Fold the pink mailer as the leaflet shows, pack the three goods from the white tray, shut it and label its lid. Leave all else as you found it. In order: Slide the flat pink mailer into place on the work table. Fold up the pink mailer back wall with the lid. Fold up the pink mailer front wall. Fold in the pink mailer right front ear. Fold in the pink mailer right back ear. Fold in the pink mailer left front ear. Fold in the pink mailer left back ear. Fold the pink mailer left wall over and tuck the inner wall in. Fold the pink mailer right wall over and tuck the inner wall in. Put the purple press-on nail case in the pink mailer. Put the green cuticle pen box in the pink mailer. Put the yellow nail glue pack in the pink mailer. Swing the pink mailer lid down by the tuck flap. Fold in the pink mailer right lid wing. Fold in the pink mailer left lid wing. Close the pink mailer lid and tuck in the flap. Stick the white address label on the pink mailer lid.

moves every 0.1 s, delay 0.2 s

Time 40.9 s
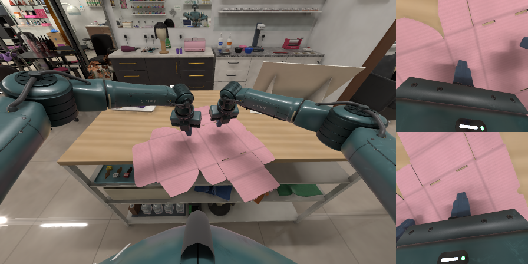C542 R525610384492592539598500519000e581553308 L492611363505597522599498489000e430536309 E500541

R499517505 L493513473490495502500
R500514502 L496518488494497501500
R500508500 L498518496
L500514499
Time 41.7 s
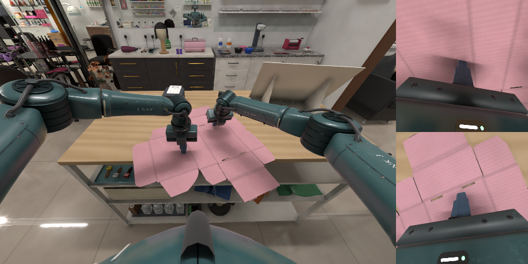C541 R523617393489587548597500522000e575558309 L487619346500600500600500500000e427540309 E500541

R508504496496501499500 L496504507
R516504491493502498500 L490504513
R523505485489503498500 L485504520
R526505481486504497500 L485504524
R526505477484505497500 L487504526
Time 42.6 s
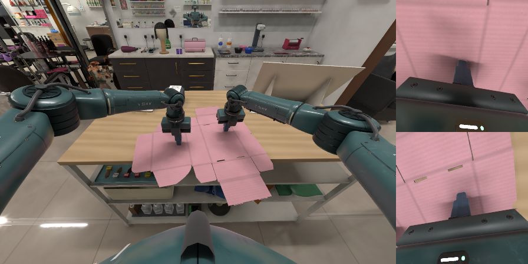C541 R536618381497597523599500514000e581555308 L481619359500600499600500500000e429543310 E500541

R510504483489506499500 L502503525507507500500
R510504477489506499500 L505502522509509500500
R511504471489506499500 L506502519510510500500
R509504472493504500500 L507502518511511499500
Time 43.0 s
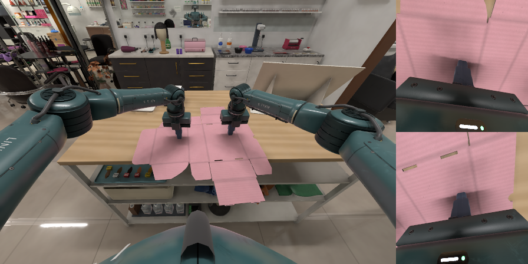C541 R541618374499600508600500505000e582555308 L481619369501600505600500493000e434545311 E500541

R507504474 L508502518511511498500
R504504475 L512502521513509497500
R502504476 L518502525516508497500e505499501
R501504476 L523502525517507496500
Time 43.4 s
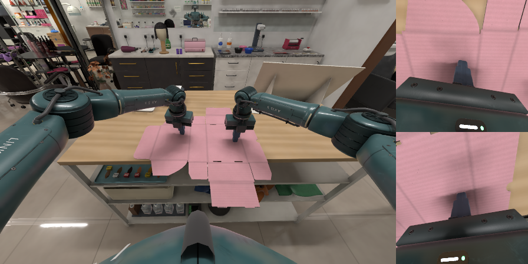C541 R544618362500600501600500501000e591555305 L484618376505598520597500478000e435545311 E500541

R500504476 L527502522516505495500
R499504477 L529502519514504495500
R498504478 L530502516513504496500
R498504481 L526502512510503496500
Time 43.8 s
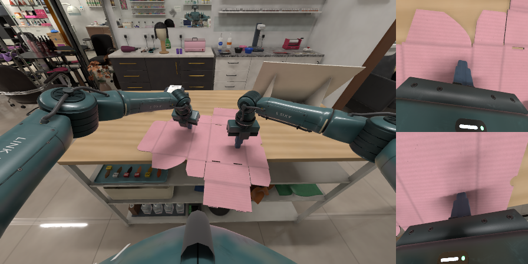C542 R544617352500600501600500501000e598555301 L494617386513590541595500469000e438545311 E500541

R498504485 L521502507507503497500
R498504491 L512502504
hold
L501503501500500499500
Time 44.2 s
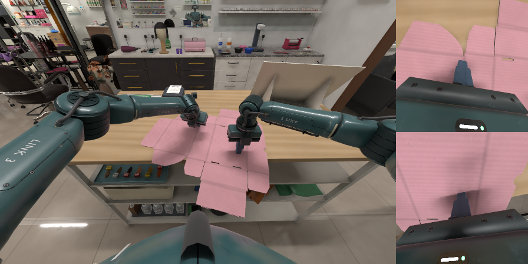C541 R544617345500600501600500501000e602555298 L504617390519583552593501465000e443547311 E500541

hold
hold
R499490502 L500489499499499500500
R498477508501499500500 L500478495497499500500
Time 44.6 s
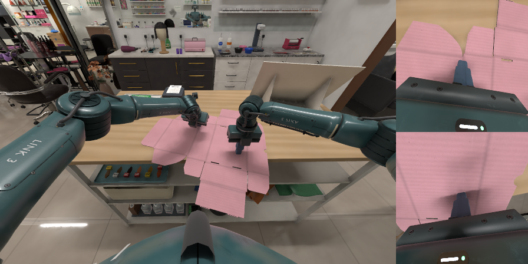C541 R544618345500600501600500501000e602555298 L505617390520583553593500464000e444547311 E500541

R495477527508498501500 L497478483493496501500
R492487545514496501500 L496489469488492502500
R491496554516495501500 L496498464485491503500
R491498557517495501500 L496501463484491503500
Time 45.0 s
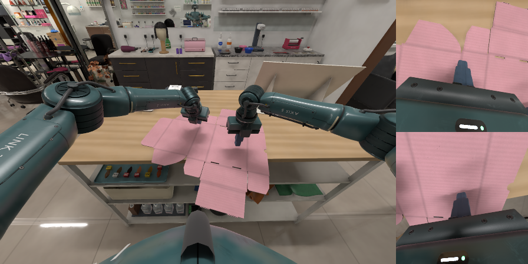C542 R542610353499600508600500503000e601552300 L504610385517587547595499469000e442542311 E500541

R490498556517496501500 L496502463485491503500
R490499555517496501500 L496502463485491503500
R491501554517495501500 L496502462484491502500
R492503549515495501500 L497502463485491502500
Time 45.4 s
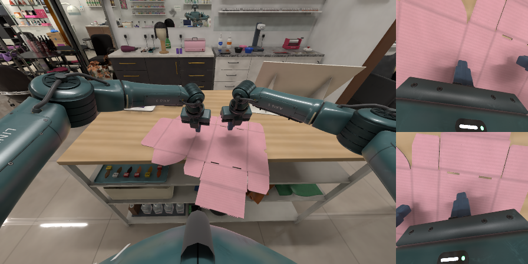C542 R538609377496595532600501510000e592552304 L502610368507596528598498482000e440538311 E500541

R494510533510497501500 L497503463485491503500
R497517515506499501500 L497506466486491503500
R499518505 L498513477491494502500
R500514502501500500500 L499518490496498501500
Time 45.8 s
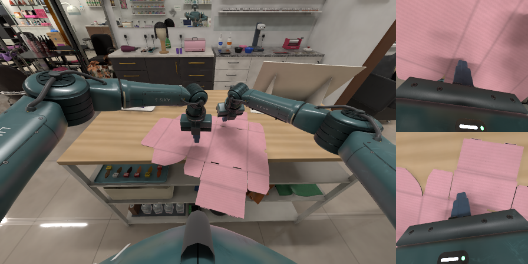C542 R535612394493588547599500515000e582555307 L501611352501600507600499496000e439537311 E500541

R500507501 L500517497498500500500
L500513500
L500508501
hold
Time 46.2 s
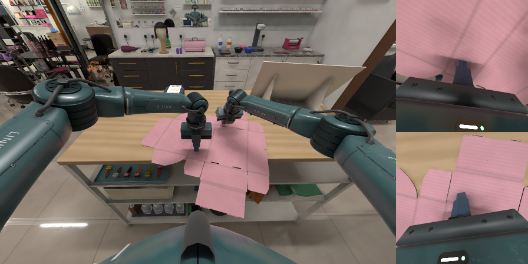C542 R535616396493587549599500515000e581558307 L501618347500600500600500500000e439540311 E500541

hold
R502504492495500499500 L495504500
R504504483490500498500 L490504500
R506505474485501498500 L484504500
R507505470482501498500 L482504501
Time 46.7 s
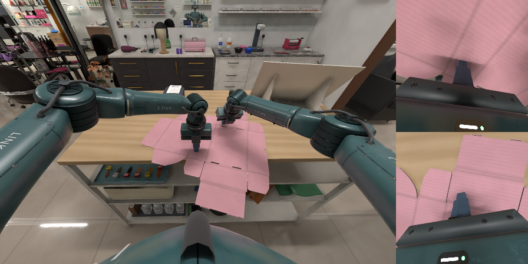C542 R535616395493588548599500515000e581558307 L500618347500600500600500500000e438541311 E500541

R514505472483503498500 L484504508e493497499
R521505475484505498500 L488504515
R524505476484507498500 L492504519
R522505475484508498500 L495504519
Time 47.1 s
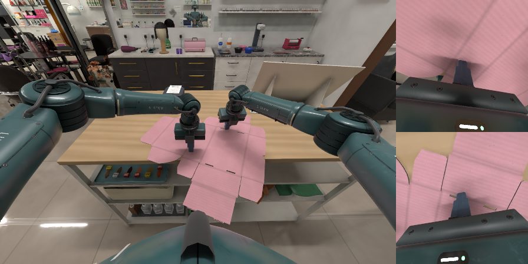C542 R538617384496596527599500513000e583556307 L494618348501600500600499500000e434541311 E500541

R519505473486507499500 L497504520
R517504471488505499500 L499503521
R514504470 L501503523503503500500
R511504471 L504503524505507500500
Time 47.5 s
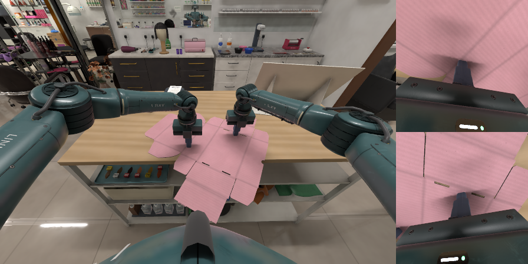C541 R547618373500600507600500503000e587556306 L492619356500600499600500500000e437543311 E500541

R509504471498500500500 L506503523507510500500
R506504473 L507502519509513499500
R502503476 L507502517510514499500
R499503479 L507502516510513499500
